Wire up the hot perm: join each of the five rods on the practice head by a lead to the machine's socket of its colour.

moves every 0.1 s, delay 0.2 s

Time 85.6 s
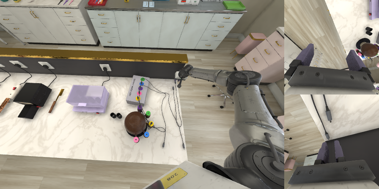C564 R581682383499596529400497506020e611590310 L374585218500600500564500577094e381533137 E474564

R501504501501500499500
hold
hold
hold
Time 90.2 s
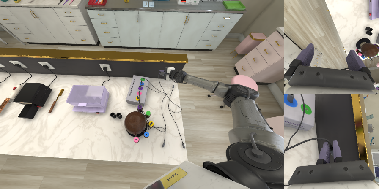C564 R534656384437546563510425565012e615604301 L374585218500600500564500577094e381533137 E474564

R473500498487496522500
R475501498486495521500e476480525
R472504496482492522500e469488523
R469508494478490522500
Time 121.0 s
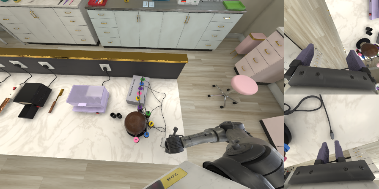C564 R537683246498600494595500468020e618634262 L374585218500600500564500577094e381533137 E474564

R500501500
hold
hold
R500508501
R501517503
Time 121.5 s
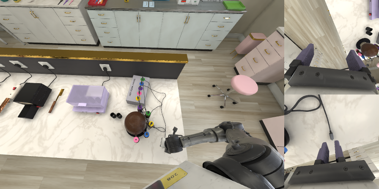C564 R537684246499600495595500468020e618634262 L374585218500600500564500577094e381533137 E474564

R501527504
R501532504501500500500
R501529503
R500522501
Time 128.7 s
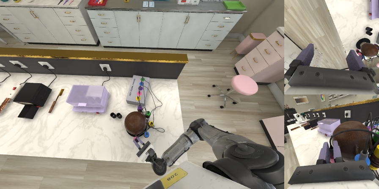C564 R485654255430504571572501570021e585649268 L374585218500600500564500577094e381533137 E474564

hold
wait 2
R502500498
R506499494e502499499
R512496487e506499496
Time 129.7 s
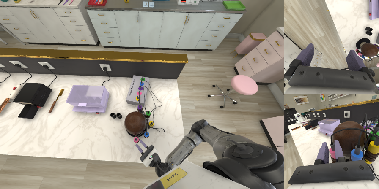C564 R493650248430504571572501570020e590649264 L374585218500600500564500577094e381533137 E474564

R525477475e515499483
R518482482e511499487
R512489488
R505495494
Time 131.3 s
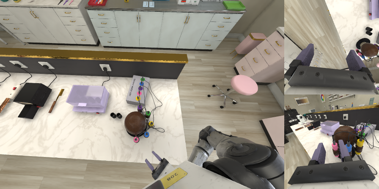C564 R504639235430504572572501570040e597648256 L374585218500600500564500577094e381533137 E474564

done
